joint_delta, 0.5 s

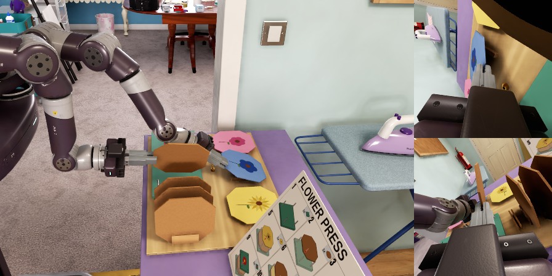R joints -32 23 74 86 31 -88 24, 487 -56 165, 100 2 -7, -1 -92 -39, 3. L joints -18 67 13 68 36 -26 -112, 700 48 66, 81 2 -58, -58 -1 -81, 3. Torso joints 796. Base. Camera 539 -850 739, 10 84 -54, 99 -10 4

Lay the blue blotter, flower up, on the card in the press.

R455491489489561563616497 L517337620667351280646497 B500500500
